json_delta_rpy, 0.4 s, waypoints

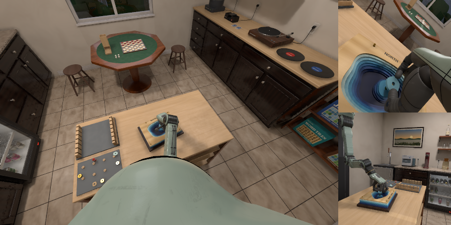R 627 -30 73, 0 0 -100, 95 30 0, 16, tips 22 31 129, 23 80 131, 8 53 82, -13 50 72. Base. Camera 102 -11 954, 59 -9 -80, -15 -99 0

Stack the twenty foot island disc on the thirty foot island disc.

{"arm": {"position": {"x": 0.0, "y": 0.0, "z": -4.0}, "rotation": {"roll": 0.0, "pitch": 0.1, "yaw": 0.0}, "grip": 0.11, "thumb": {"thumb_x": 0.7, "thumb_y": 2.3, "thumb_z": -1.3}, "index": {"index_x": 0.5, "index_y": -3.1, "index_z": -1.1}, "middle": {"middle_x": 0.0, "middle_y": 0.1, "middle_z": -0.6}, "ring": {"ring_x": 0.0, "ring_y": 0.0, "ring_z": 0.1}}}
